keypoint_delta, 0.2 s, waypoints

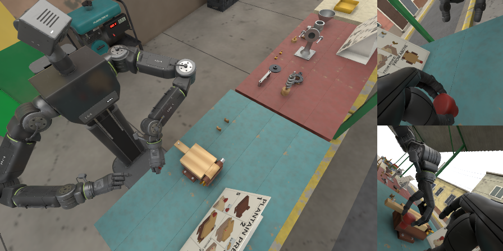R -334 749 232, 63 74 23, 70 -67 25, 37, tips 13 5 105, 13 73 106, 5 37 62, -8 34 56, -18 33 50. L -218 804 309, -1 100 0, -8 0 100, 28, tips 12 -20 104, 20 -60 105, 5 -60 105, -8 -36 47, -19 -35 42. Base. Camera 923, -8 84 54, 100 9 0

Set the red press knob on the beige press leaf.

R500500500503497501497503499t500501500i500500500m500500500r500500500l500500500 L515497520490499481510499516t501482496i499510498m500509497r500500500l500500500 B500500500
